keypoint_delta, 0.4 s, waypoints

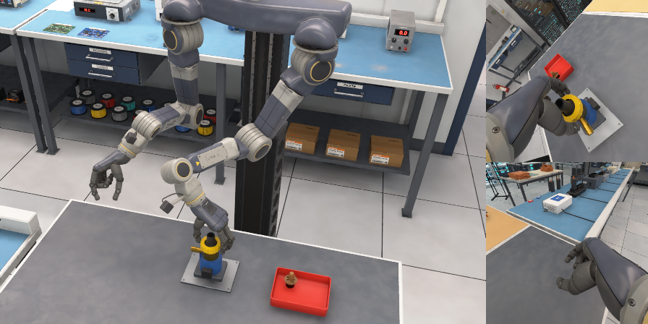R -363 977 1133, 1 82 -57, -100 0 -2, 22, tips 15 21 124, 16 72 125, 6 43 74, -10 40 66, -21 39 60. L -51 1044 1017, -1 100 -1, -91 0 42, 65, tips 15 -7 125, 24 -86 126, 7 -87 126, -10 -40 66, -22 -39 60. Base. Camera 1167, 2 60 80, 100 -4 0

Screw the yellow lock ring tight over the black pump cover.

R500500500505500500496500500t500500500i500499500m500500500r500500499l500500500 L499499499507501456496501549t500493500i500506500m500509500r500500500l500500500 B500500500
